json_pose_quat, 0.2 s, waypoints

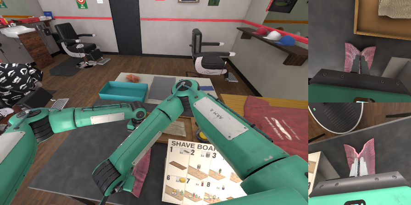R 311 84 99, 16 -7 -98, 36 93 -1, 4. L 514 8 94, -15 5 -99, -37 -93 1, 4. Base. Head -9 41. Camera 139 -13 696, 74 -12 -66, -16 -99 0
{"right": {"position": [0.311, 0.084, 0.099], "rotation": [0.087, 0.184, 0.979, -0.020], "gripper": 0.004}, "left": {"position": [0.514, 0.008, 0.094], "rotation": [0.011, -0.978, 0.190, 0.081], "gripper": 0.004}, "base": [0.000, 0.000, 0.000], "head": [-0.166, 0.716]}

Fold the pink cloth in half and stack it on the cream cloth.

{"right": {"position": [0.320, 0.073, 0.141], "rotation": [0.088, 0.133, 0.987, -0.016], "gripper": 0.002}, "left": {"position": [0.532, 0.020, 0.134], "rotation": [0.011, -0.987, 0.138, 0.082], "gripper": 0.003}, "base": [0.000, 0.000, -0.001], "head": [-0.165, 0.716]}
